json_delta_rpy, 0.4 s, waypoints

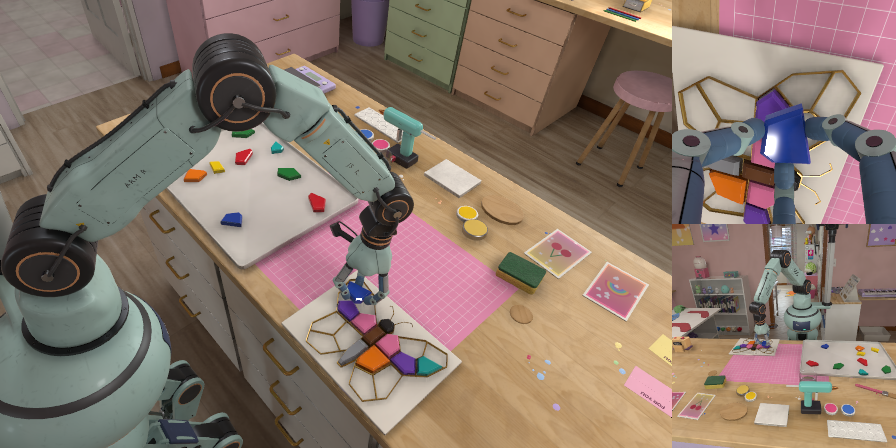R 416 -224 64, -19 4 -98, 92 -34 -19, 36, tips 0 -26 146, 23 13 146, -22 13 146. Base. Camera -37 -645 891, 47 52 -71, 75 -66 2

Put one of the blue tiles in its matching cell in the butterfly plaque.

{"arm": {"position": {"x": 16.7, "y": -113.0, "z": -7.4}, "rotation": {"roll": -0.3, "pitch": 2.8, "yaw": 15.6}, "grip": 0.15, "thumb": {"thumb_x": 0.0, "thumb_y": 7.4, "thumb_z": -2.7}, "index": {"index_x": -10.4, "index_y": -7.7, "index_z": -4.2}, "middle": {"middle_x": 8.2, "middle_y": -5.4, "middle_z": -3.3}}, "base": {"forward": 0.0, "left": -0.2, "turn_left": 0.0}}
